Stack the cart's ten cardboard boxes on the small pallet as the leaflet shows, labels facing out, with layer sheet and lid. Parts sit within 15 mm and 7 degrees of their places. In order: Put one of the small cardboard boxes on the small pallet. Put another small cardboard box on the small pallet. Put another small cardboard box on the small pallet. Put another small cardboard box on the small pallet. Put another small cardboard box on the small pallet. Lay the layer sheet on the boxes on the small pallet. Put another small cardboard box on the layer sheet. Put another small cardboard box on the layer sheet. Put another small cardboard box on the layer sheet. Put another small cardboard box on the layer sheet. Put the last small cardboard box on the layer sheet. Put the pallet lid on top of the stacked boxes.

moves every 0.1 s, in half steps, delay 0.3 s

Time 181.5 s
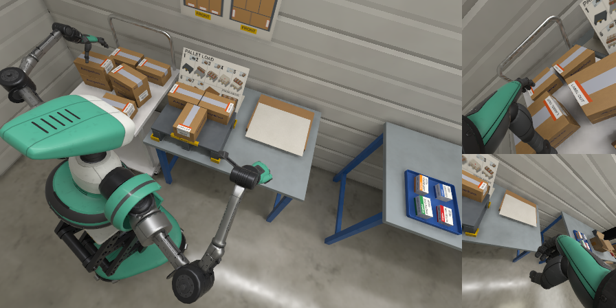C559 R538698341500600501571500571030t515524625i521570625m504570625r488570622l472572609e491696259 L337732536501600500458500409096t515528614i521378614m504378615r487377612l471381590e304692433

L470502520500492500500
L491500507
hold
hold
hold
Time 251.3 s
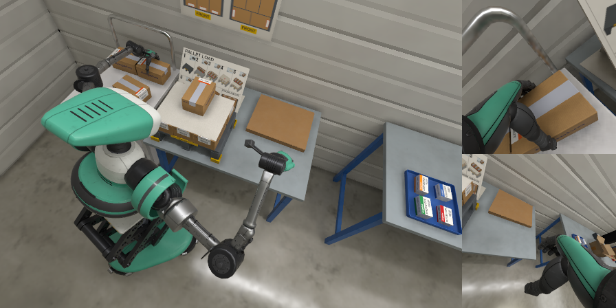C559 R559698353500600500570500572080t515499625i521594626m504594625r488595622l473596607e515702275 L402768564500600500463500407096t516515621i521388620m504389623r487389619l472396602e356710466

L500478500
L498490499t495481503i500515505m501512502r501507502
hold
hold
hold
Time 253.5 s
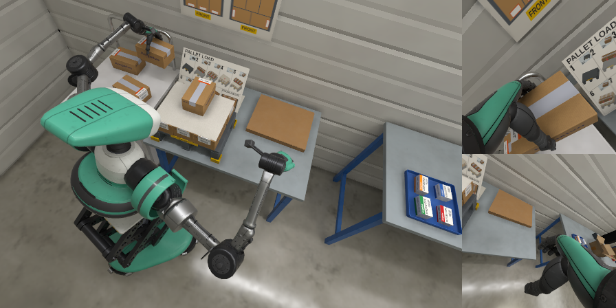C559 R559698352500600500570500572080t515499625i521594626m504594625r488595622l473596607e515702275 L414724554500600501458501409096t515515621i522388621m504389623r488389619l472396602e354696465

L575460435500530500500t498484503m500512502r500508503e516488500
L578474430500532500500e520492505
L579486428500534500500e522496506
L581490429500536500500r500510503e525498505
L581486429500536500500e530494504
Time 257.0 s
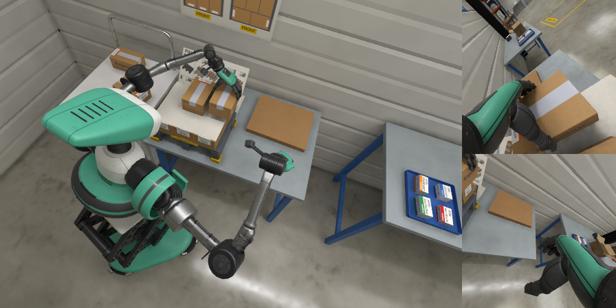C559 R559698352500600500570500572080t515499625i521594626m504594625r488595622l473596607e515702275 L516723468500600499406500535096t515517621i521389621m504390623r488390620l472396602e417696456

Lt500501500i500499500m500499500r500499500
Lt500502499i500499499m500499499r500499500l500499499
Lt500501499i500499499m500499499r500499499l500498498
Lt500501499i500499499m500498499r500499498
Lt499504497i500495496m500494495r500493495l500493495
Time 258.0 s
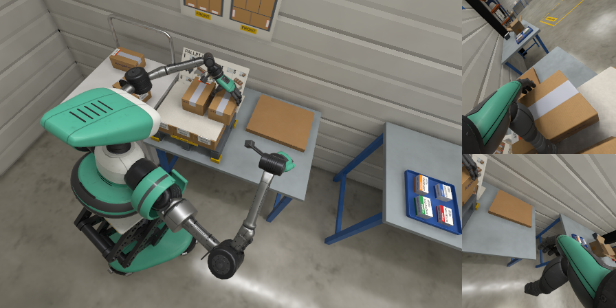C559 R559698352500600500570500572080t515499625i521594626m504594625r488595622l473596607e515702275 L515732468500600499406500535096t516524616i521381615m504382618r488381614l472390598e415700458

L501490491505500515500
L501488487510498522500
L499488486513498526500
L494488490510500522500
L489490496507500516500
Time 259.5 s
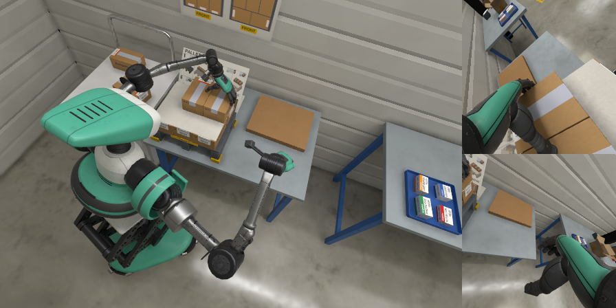C559 R559698352500600500570500572080t515499625i521594626m504594625r488595622l473596607e515702275 L507729468477597508409476534096t516525616i521381617m504381618r488381614l472385594e418693455

L503480499
L504460498t500503498i500499498m500498498r500497498l499497497
L505440496t500504498i500497497m500497497
L505428496i500496497m500497497
L504426498i500497499m500498499r500499499
L501432498
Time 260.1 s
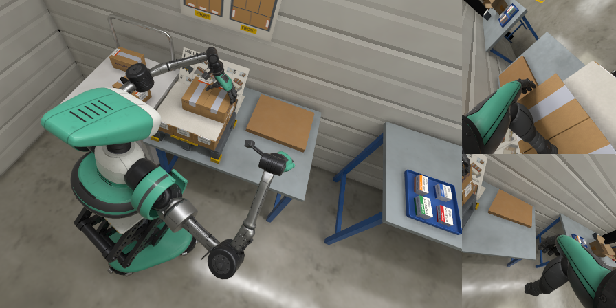C559 R559698352500600500570500572080t515499625i521594626m504594625r488595622l473596607e515702275 L508725468477597508409476534096t516525616i521383617m504381618r487380614l472384593e419691454

L498446499
L498462499
L499482502
L500494500
hold
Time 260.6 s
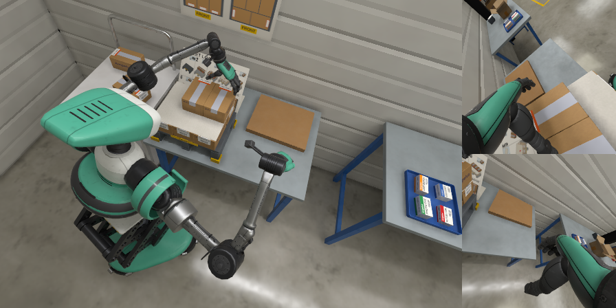C559 R559698352500600500570500572080t515499625i521594626m504594625r488595622l473596607e515702275 L508707467477597508409476534096t515528614i521379614m504378615r487378612l471382591e425682447

hold
hold
hold
L499500502
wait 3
B500498504
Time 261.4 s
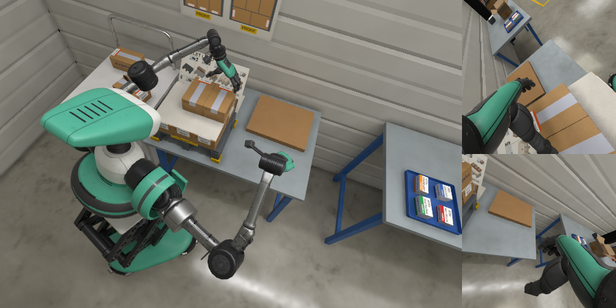C559 R559698352500600500570500572080t515499625i521594626m504594625r488595622l473596607e515702275 L508705467477597508409476534096t515528614i521379614m504378615r487378612l471382591e426681445

B500489515
B500477530
B500465545
B501457555
B501452562
B502451564
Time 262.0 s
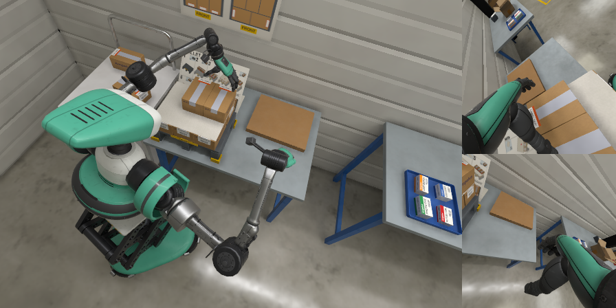C559 R561697357501600500567500575080t515499625i521594626m504594625r488595622l473596607e522702277 L505705470477597507407476529096t515528614i521379614m504378615r487377612l471382591e425681443

B501453561
L499500502 B501459553
B500468542
B500479527
hold
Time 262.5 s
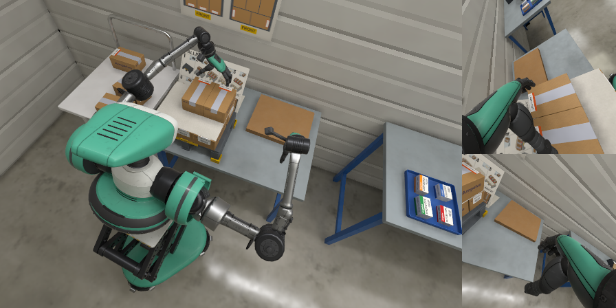C559 R576698375500600500549500587080t515499625i521594626m504594625r488595622l473596607e554702290 L497705473476597502403476508096t515528614i521379614m504378615r487377612l471382591e423681430

hold
hold
hold
hold
hold
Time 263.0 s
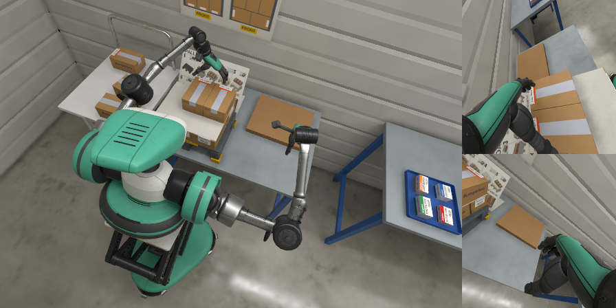C559 R580698384500600500541500591080t515499625i521594626m504594625r488595622l473596607e566702296 L493705475476597500403476500096t515528614i521379614m504378615r487377612l471382591e423681426

hold
hold
L473506510501494498500
L449516519502488497500
L428524528502482497500
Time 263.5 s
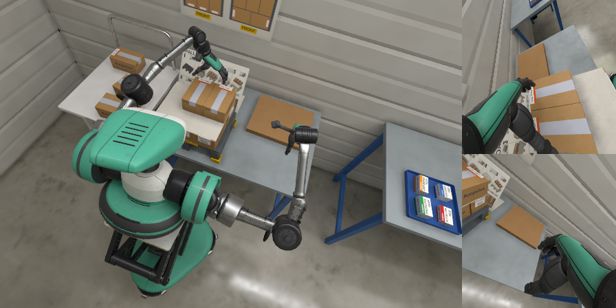C559 R580698384500600500541500591080t515499625i521594626m504594625r488595622l473596607e566702296 L493705475476597500403476500096t515528614i521379614m504378615r487377612l471382591e423681426

L422526531500480496500
L414528533501478494500
L406530533503476495500e397526514
L400532536503476495500e399522506
L402532537501476494500e409524498
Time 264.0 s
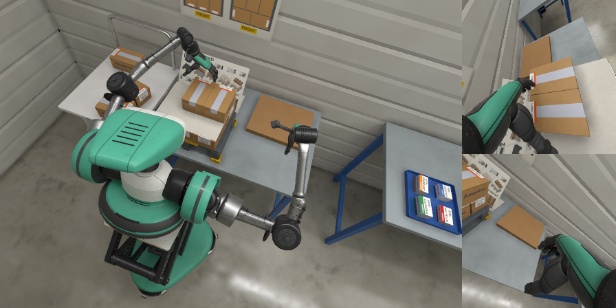C559 R580698384500600500541500591080t515499625i521594626m504594625r488595622l473596607e565702296 L480710480478598499403478489096t515528614i521379614m504378615r487377612l471382591e405687433

L402532537501476494500e416526493
L402530537503476495500e420522486
L402532537502476497500
L402530537503476495500
L402534537503474495500
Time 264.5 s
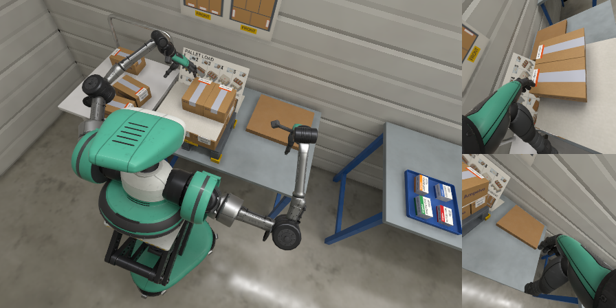C559 R580698384500600500541500591080t515499625i521594626m504594625r488595622l473596607e565702296 L454718489484599497407484467096t515528614i521379614m504378615r487377612l471382591e379694433

L402534537503474495500
L402532537503476495500
L401530535503476495500e449510472
L401532535503476495500e455506474
L402532537503476495500e463508476
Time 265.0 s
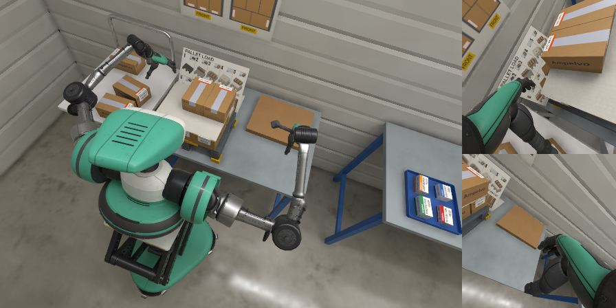C559 R580698384500600500541500591080t515499625i521594626m504594625r488595622l473596607e565702296 L428727499490599497417490446096t515528614i521379614m504378615r487377612l471382591e361700427

L402532537503476495500
L403534536503474495500
L405540535503474495500
L411546534502478497500
L426554528502482497500
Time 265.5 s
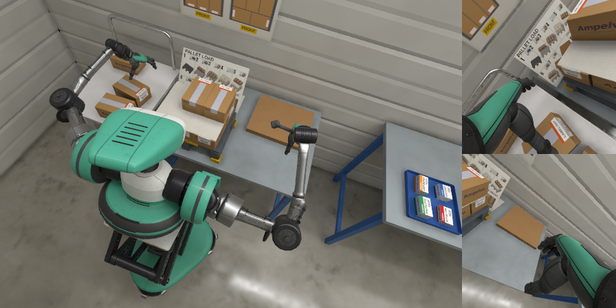C559 R580698384500600500541500591080t515499625i521594626m504594625r488595622l473596607e565702296 L402736509496600498431495428096t515528614i521379614m504378615r487377612l471382591e350703421

L443560522504486498500
L461554514503490499500
L477540507502494501500
L492520502500496500500
hold
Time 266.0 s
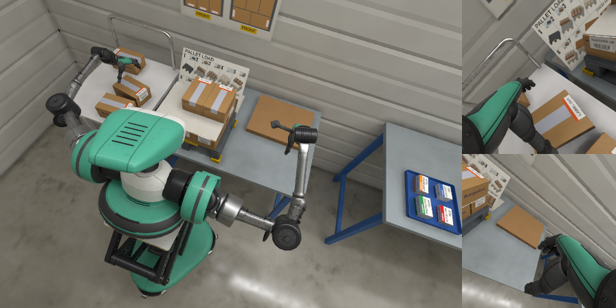C559 R580698384500600500541500591080t515499625i521594626m504594625r488595622l473596607e565702296 L381749517500600499445500416096t515528614i521379614m504378615r487377612l471382591e346707417

hold
hold
hold
hold
L503500499
hold
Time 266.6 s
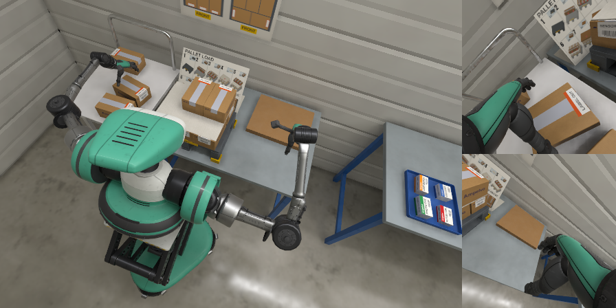C559 R580698384500600500541500591080t515499625i521594626m504594625r488595622l473596607e565702296 L378755518500600500448500415096t515528614i521379614m504378615r487377612l471382591e346709417

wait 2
L497520498
L495544497502500501500
L495560497e496510495
L499564497t500497501i500503502m500503502r500503502l500501501
L500554500t500495503i500505504m500505504r500505504l501503503
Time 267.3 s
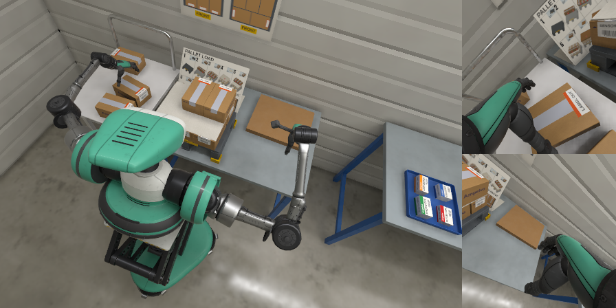C559 R580698384500600500541500591080t515499625i521594626m504594625r488595622l473596607e565702296 L378756518500600500448500415096t515528614i521379614m504378615r487377612l471382591e346709417

L500542500i500505504m500505504
L498522499i500505504m500505504r500505503l500504504
Li500507504m500506504r500506504l500505504
Lt500498501i500503501m500506503r500505503l500505504
Lt500497501m500507503r500505503l500505504
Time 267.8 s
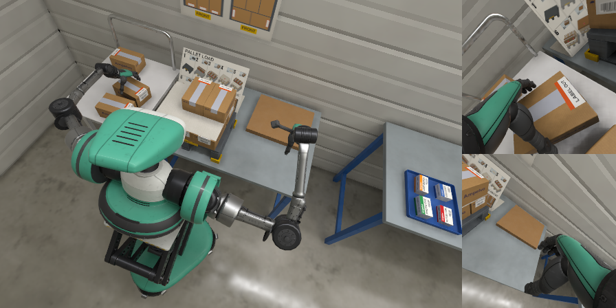C559 R580698384500600500541500591080t515499625i521594626m504594625r488595622l473596607e565702296 L377771518500600500448500415096t515524616i521383618m504382619r487382615l472384593e346713417

Lt500496502m500506503r500505503l500505504
Lt500496502m500501500r500503501
Li500503501m500502500l500504503
Lt500486504i500508503m500506500r500503501
Lt500476505i500513504m500510501r500504501
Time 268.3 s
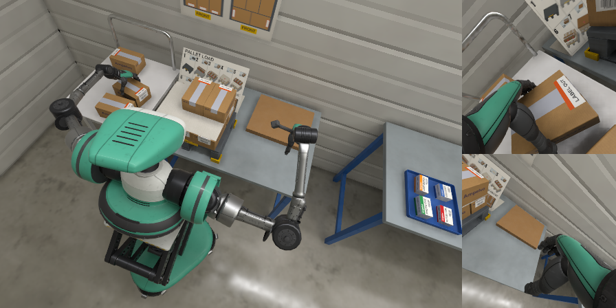C559 R580698384500600500541500591080t515499625i521594626m504594625r488595622l473596607e565702296 L378772518500600501448500415096t515521618i521386619m504389624r488388619l472392599e346713417

Lt500475505i499514504m500511501r500505502
Lt500478505m500511502r500506502
L500496500t500479504
L500478500i500513504
L500456500m500511502
L502444501
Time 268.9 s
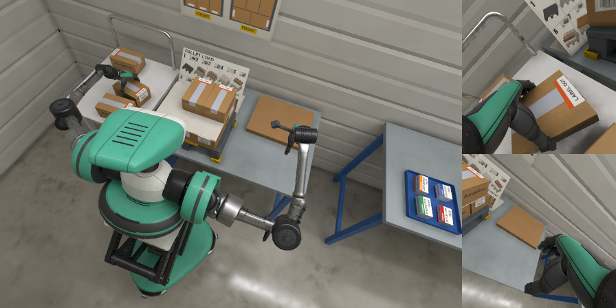C559 R580698384500600500541500591080t515499625i521594626m504594625r488595622l473596607e565702296 L377772517500600500448500415096t515516620i521389620m504389623r487389619l472395602e346713417

L501448498t497480504r501506502
L501468498
Lt496480504m501512502
L500496500
hold
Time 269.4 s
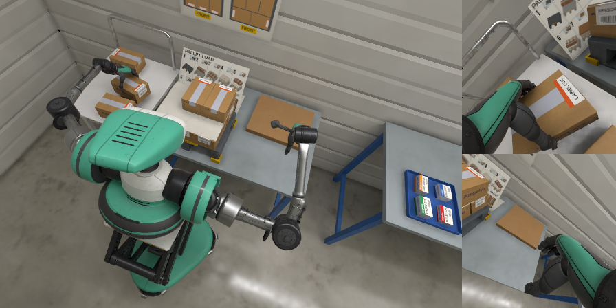C559 R580698384500600500541500591080t515499625i521594626m504594625r488595622l473596607e565702296 L377762517500600500448500415096t517515621i521388620m504389623r487389620l472396602e345710416

L504492498
L515480495500492500500t496480503
L527466490500480500500
L535456484500474500500
L541450482501470498500
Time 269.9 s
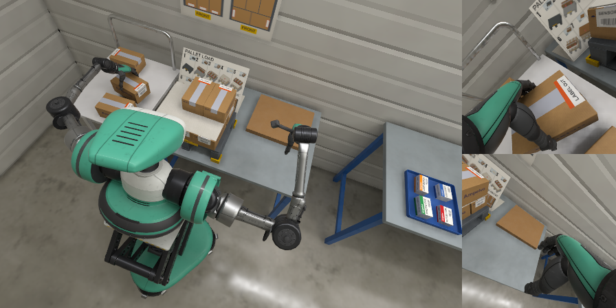C559 R580698384500600500541500591080t515499625i521594626m504594625r488595622l473596607e565702296 L378762517500600500449500414096t516516621i521389620m504389623r488389620l472396602e345710416

L546446481501466498500
L549444480500464500500
L552442479498462499500e510480511
L553440480498462499500t497482503i500515505m500513502r500508502
L553440480500462500500
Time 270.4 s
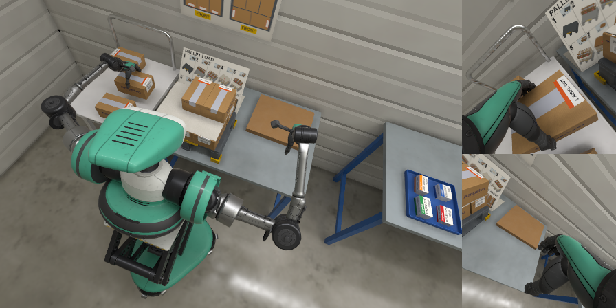C559 R580698384500600500541500591080t515499625i521594626m504594625r488595622l473596607e565702296 L388750513500600501474501404096t515515621i521388620m504389623r488389620l472396602e342707414

L554440479500462500500
L554440479498462499500
L554440479498462499500
L553440477497462501500t496483503m501513502r501507502
L553440477499464502500
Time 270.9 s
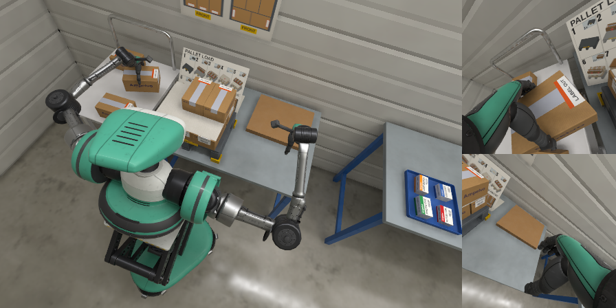C559 R580698384500600500541500591080t515499625i521594626m504594625r488595622l473596607e565702296 L402735508500600501509501400096t516515621i521388620m504389623r487389619l472396602e347703419

L552442479500462500500e557470529
L554442479498462499500e564466528
L554440479498462499500
L554442479499462502500
L552440479499462502500e579458516
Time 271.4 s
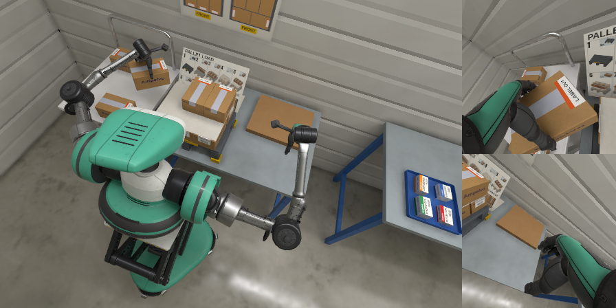C559 R580698384501600500541500591080t515499625i521594626m504594625r488595622l473596607e565702296 L416721503500600501543501410096t515516621i522389621m504389623r488389619l472396602e360697427

L553442477498464499500e577448508
L553442477498464499500t498483503i499514504e575424495
L553446477500464500500e580408482
L552450479500462500500e586410472
L552460479500462500500e591432467
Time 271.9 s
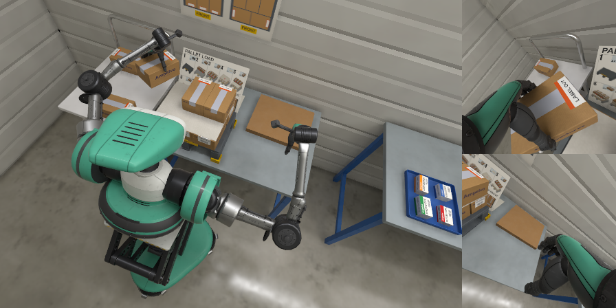C559 R580698384500600500541500591080t515499625i521594626m504594625r488595622l473596607e565702296 L430706498501600500572499430096t515516621i522389621m504390624r488389619l472396602e380687432

L547486479502466501500e580462475
L541516482502474501500e560486484
L529534489500482500500e539500493
L517532494500490500500e519506499
L507518495500496500500e505508503
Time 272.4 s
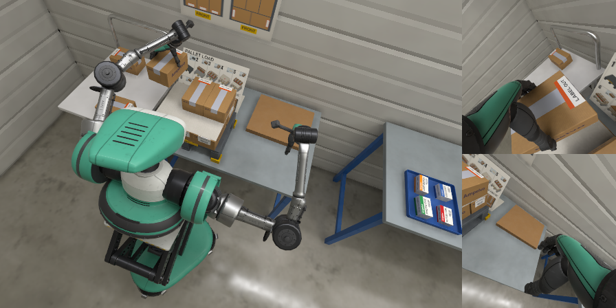C559 R580698384500600500541500591080t515499625i521594626m504594625r488595622l473596607e565702296 L443699492500600500591500458096t515516621i521389621m504390623r488389619l472396602e402668426

Le502502501
Lt497485503r500507502
hold
hold
hold
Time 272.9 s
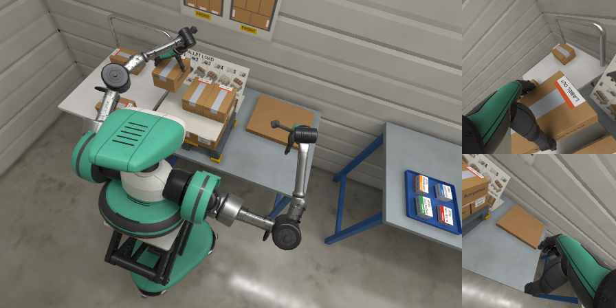C559 R580698384500600500541500591080t515499625i521594626m504594625r488595622l473596607e565702296 L447705491500600500593500464096t515516621i521389621m504390624r488389619l472396602e407669426

L499520497
L501546498501498498500e488506505
L500568500e488506505
L498576499503498499500
L499578497503498499500
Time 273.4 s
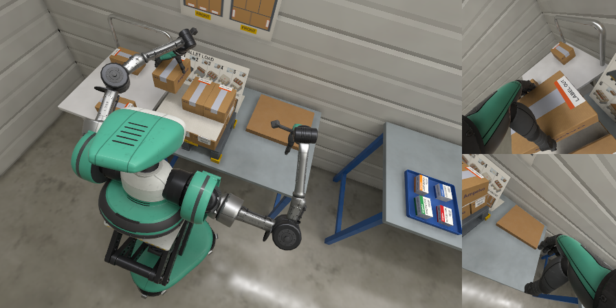C559 R580698384500600500541500591080t515499625i521594626m504594625r488595622l473596607e565702296 L447709491500600500593500464096t515516621i521389621m504390624r488390620l472396602e407669426

L501570498
L500552500
L500536500t498488502i499511503m500510501r500505502
L499516497t499496501i500504501m500503501r500502501
Lt500501500i500499500m500499500r500499500l500499500
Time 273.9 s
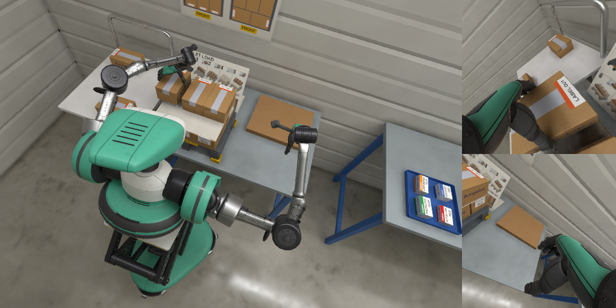C559 R580698384500600500541500591080t515499625i521594626m504594625r488595622l473596607e565702296 L447729491501600502594500466096t515516621i521389621m504390624r488390620l472396602e403674429

L498500499500498500500t499502499i500499499m500499499r500499499l500498499
Lt499501498i500499499m500499498r500499499l500497498
Lt499501498i500499498m500498498r500498498l500496497
Lt500504497i500495496m500493495r500494496l500495497
Lt502507496i500494496m500494496l501495497
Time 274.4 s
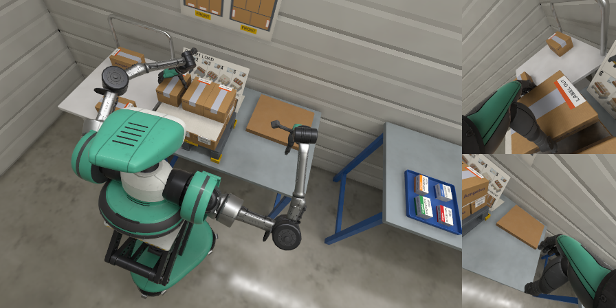C559 R580698384500600500541500591080t515499625i521594626m504594625r488595622l473596607e565702296 L447732491501600502594500466096t516519620i521386619m504387623r488387619l472395602e403676430

Lt497504498i500496499m500497498
Lt499501499i500500501l499494495
Ll499495496
L501496503498500492500
L499492506493500484500
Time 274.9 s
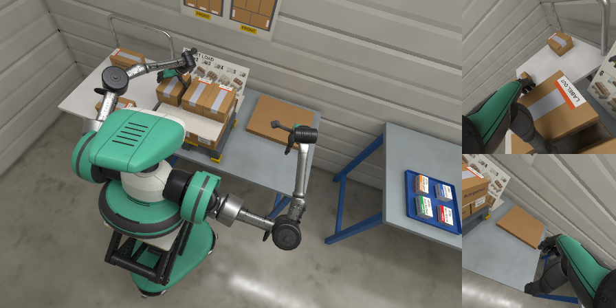C559 R580698384500600500541500591080t515499625i521594626m504594625r488595622l473596607e565702296 L447732491501600502594500466096t515525616i522380615m504381618r487381615l473389597e403676430

L498488511490500478500
L497488512487502474500
L504490509490502478500
L510492503493500484500
L521496496496500491500e510498499
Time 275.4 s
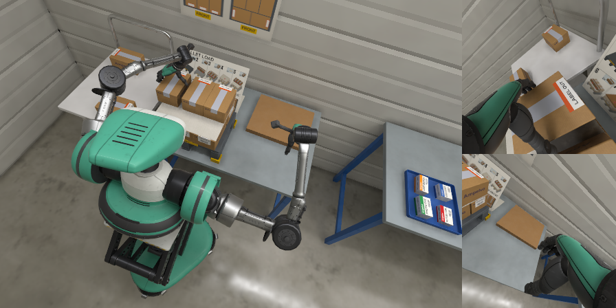C559 R580698384500600500541500591080t515499625i521594626m504594625r488595622l473596607e565702296 L448731493513599496593486467096t515524616i521382616m504382618r487381615l472385594e400677430

L528498491e521494496
L533498487
L528500488i499502501
L518498492m500502500
L506500497
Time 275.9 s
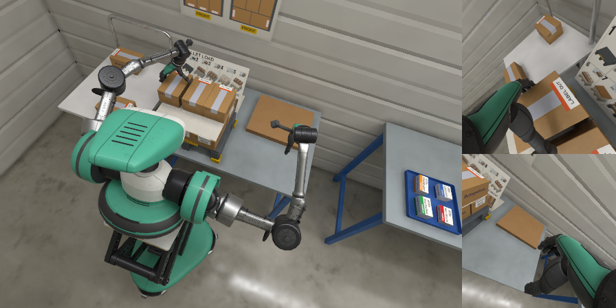C559 R580698384500600500541500591080t515499625i521594626m504594625r488595622l473596607e565702296 L452729492523597492591475467096t515524616i521381616m504380618r488381614l472385594e400677431

Li500503502
Lm500503501
L501496498i500504502
L498476499
L493454500t500503498i499500499m500499499r500497498l500497497
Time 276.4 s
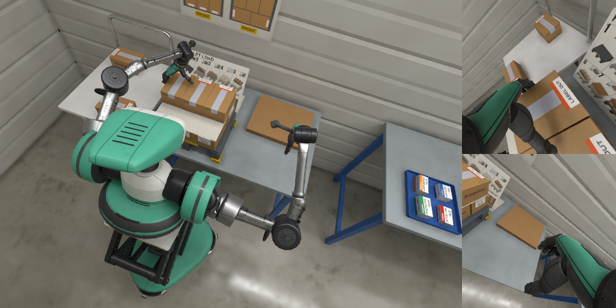C559 R580698384500600500541500591080t515499625i521594626m504594625r488595622l473596607e565702297 L455729491523597492591475467096t515524616i521381616m504380617r488381614l472385594e403677430

L482430499502504501500t500504497i499498497m500497497r500496497
L469420498502510501500t500504498i500496497m500496497
L447440495503520502500
L430472494505530503500i500498499l500499499e413472491
L423502492505534503500
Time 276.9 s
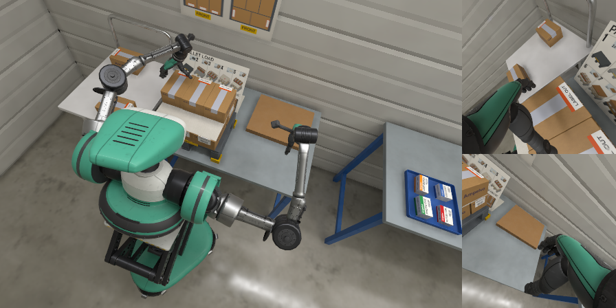C559 R580698384500600500541500591080t515499625i521594626m504594625r488595622l473596607e566702296 L453718491523597492590476465096t514527614i521381615m504380616r487378612l472382591e403674429

L424520491505536503500i500499500
L426532492505536503500
L428536493505536503500
L429540491505534503500
L427540490505534503500e415522471
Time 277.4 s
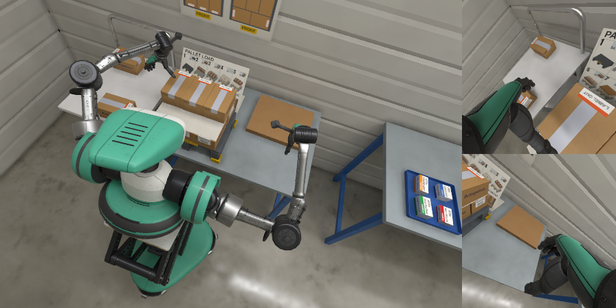C559 R580698384500600500541500591080t515499625i521594626m504594625r488595622l473596607e565702296 L434716489518598491577480439096t515529613i521378614m504378615r488377612l471381590e380669426

L426538492505536503500
L427538490505536503500
L427540490505536503500
L429540491505534503500
L427540490505534503500
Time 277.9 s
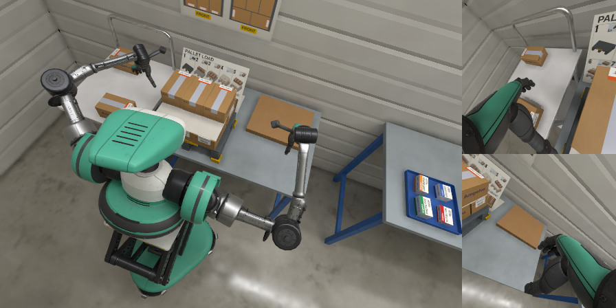C559 R580698384500600500541500591080t515499625i521594626m504594625r488595622l473596607e565702296 L415726487512599491553486416096t515529613i521378614m504378615r488377611l471381590e356676419

L427540490505536503500
L427540490505536503500
L427540490505534503500
L426540492507534504500
L426540492507536504500
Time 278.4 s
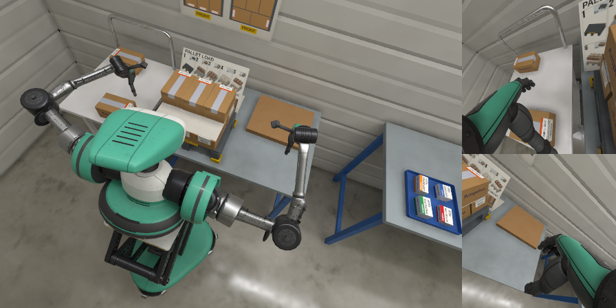C559 R580698384500600500541500591080t515499625i521594626m504594625r488595622l473596607e565702296 L395737484506600492523491403096t515529613i521378614m504378615r488377611l471381590e337690406

L429540491506536501500
L432536490506534501500
L438532491505528503500e486542452
L448528493503524502500e492538465
L457524494503522502500e496528475
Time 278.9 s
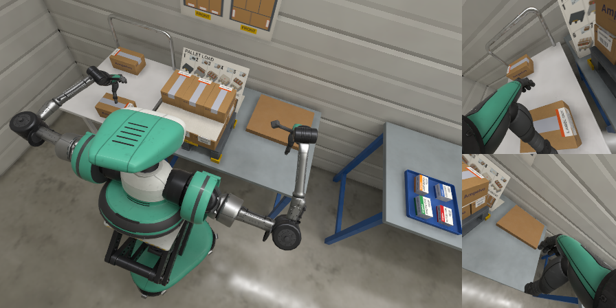C559 R580698384500600500541500591080t515499625i521594626m504594625r488595622l473596607e565702296 L376748482502600497490497401096t515529613i521378614m504378615r488377611l471381590e326705390

L464520495503518502500
L479512497502510501500
hold
L500498500
hold
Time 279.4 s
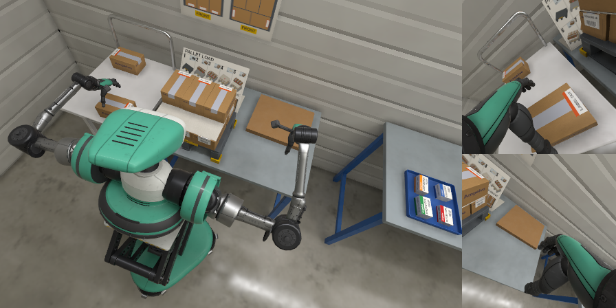C559 R580698384500600500541500591080t515499625i521594626m504594625r488595622l473596607e565702296 L364754480500600500471500404096t515529613i521378614m504378615r488377611l471381590e323713380

L500502500
L499522502
L498544503
L498560503e500490504
L498564503t500497502i500504503m500502502r500504502l500502502e499482506
L499556502t500495503i500506504m500504503r500506504l501504504e499482506
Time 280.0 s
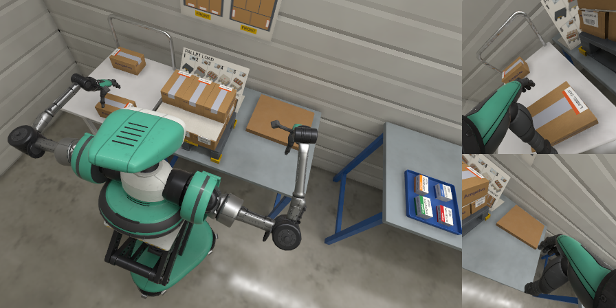C559 R580698384500600500541500591080t515499625i521594626m504594625r488595622l473596607e565702296 L363756481500600500470500405096t515529613i521378614m504378615r488377611l471381590e323713380

L500540500i500506504m500504503e500486507
L499522497t500497502i500506504m500505504r500504503l500505504
Li500505503m500504503r500504503l500505504
Lt500498501i500501500m500505503r500505503l500505504
L500500500t500497501m500505503r500505503l500505504
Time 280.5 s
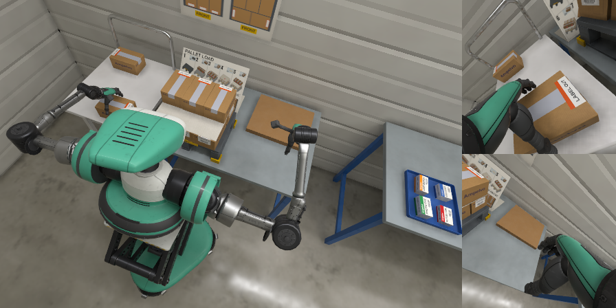C559 R580698384500600500541500591080t515499625i521594626m504594625r488595622l473596607e565702296 L363771481500600500470500405096t515525616i521383618m504381618r488382615l472384594e323710381

Lt500496502m500505503r500505503l500505504
Lt500496502m500499500r500499500l500504503
Lt500498502i500499500r500499499l500506504
Lt500493503i500504502m500504501r500503501l500501500
Lt501483504i500510504m500509502r500505502l500499499
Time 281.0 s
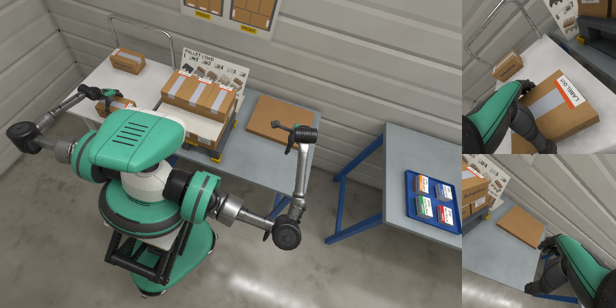C559 R580698384500600500541500591080t515499625i521594626m504594625r488595622l473596607e565702296 L363772481500600500470500405096t515520618i521385619m504388622r488388619l472392600e323709381

Lt501474505i500515505m500511502r500506502
Lr500507502
L500496500t500476505i500514505m500511503l499498499
L500478500
L500458500
